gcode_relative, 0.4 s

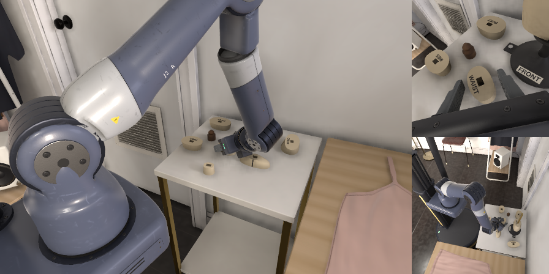R 525 38 20, 32 72 -61, 91 -41 0, 62. Base. Camera -46 -388 507, 63 57 -54, 64 -76 -5

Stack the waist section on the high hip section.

G91 G1 X0.3 Y0.8 Z-0.5 A0.0 B0.0 C0.0 S37.2
